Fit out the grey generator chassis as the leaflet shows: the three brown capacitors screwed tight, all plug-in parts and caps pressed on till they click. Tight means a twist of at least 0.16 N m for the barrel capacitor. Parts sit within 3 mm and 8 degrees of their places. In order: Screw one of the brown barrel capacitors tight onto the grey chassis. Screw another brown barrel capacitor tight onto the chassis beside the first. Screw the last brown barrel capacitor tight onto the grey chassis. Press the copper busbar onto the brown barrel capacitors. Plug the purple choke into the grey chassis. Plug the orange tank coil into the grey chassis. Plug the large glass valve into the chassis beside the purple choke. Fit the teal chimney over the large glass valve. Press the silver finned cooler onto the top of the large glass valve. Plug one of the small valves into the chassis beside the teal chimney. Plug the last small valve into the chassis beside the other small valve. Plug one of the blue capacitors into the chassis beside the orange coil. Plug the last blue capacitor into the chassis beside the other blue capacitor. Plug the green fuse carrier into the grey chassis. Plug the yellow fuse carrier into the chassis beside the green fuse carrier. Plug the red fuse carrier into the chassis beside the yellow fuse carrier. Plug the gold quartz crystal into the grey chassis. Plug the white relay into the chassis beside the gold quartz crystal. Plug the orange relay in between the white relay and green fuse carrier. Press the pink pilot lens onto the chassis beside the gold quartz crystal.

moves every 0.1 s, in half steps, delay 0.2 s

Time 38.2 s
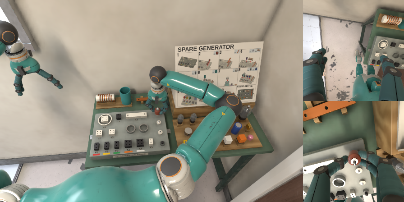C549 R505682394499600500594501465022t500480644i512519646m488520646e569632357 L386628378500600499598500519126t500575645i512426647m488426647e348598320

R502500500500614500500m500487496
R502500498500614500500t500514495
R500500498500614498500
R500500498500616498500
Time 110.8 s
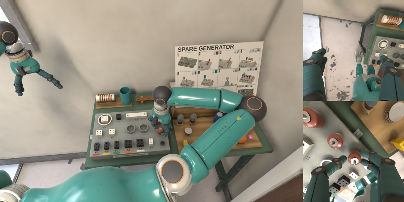C549 R507683365498600501586502449032t500475645i512524646m488524646e579618342 L386628377500600499598500519126t500575645i512426647m488426647e348598320

R500500500500400500500
R500500498500438500500
R500500498500478500500e498492498
R500500500
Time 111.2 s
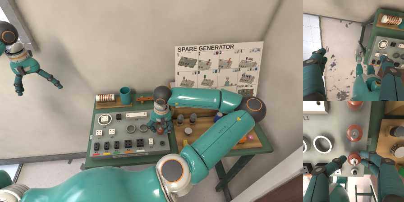C549 R507683365498600500598502520033t500474645i512524646m488524646e579619343 L386628377500600499598500519126t500575645i512426647m488426647e348598320

hold
Rt500503500i500497500m500497500
Rt500504500m500496500
R500500500500504500500i500496500m500496500
R500500500500508498500t500504500i500496500m500499500
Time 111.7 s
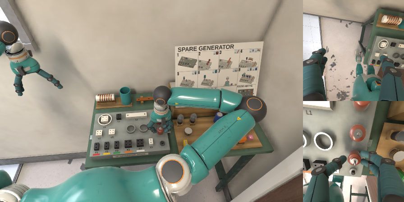C549 R507683364498600500597502524032t500475645i512524646m488524646e579618342 L386628377500600499598500519126t500575645i512426647m488426647e348598320

R500500500500518500500t500501500i500499500
R500500500500548500500t500511496i500492498m500491497
R500500500500576500500t500523490i500483494m500480493
R500500500500590500500t500532483i500476490m500473489
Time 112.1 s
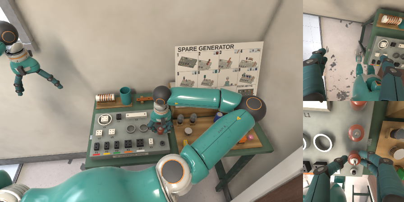C549 R507683365498600500599502512026t500478645i512521646m488522646e579618343 L386628377500600499598500519126t500575645i512426647m488426647e348598320

R500500500500592500500t500530484
R500500500500592500500t500530484i500476490
R500500500500592500500t500529485i500477490m500476490
R500500500500592500500t500528486i500478491e500492498
